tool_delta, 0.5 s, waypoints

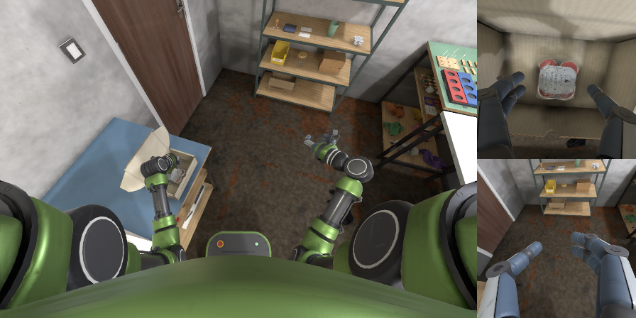R 331 615 428, 11 51 85, 99 0 -13, 45, tips 0 -31 145, 12 30 146, -12 30 146. L -336 834 367, -16 98 6, 33 0 94, 96, tips 0 57 145, 12 -57 146, -12 -56 147. Base. Head 0 62. Camera 1696, 0 88 47, 100 0 0

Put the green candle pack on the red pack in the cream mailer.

R500500500500500500501t500500500i500500500m500500500 L541371361522514502500t500500500i500501500m500500500 B500500500
